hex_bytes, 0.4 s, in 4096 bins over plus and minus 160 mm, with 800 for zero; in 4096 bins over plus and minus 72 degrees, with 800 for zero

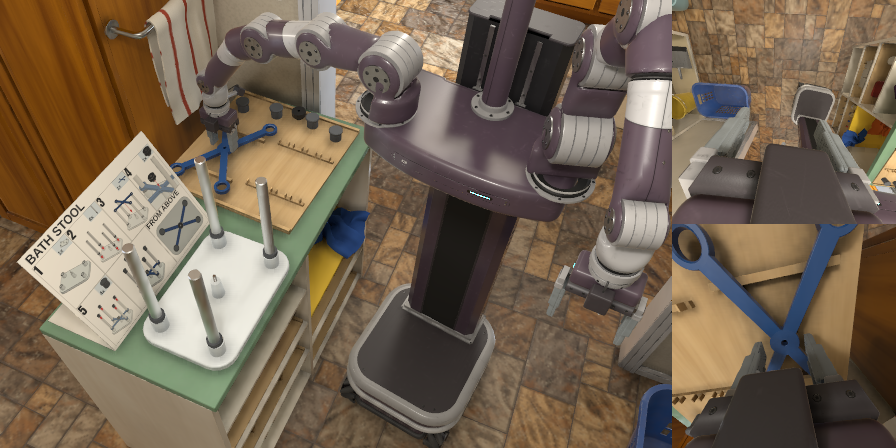R -310 1199 1265, 0 100 0, -90 0 44, 56. L 402 828 478, 2 100 -6, -85 5 52, 94. Base. Camera 2051, 1 78 63, 100 -1 0

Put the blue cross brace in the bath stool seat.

8008008FB80080080066C8007FE801800800800000800800800
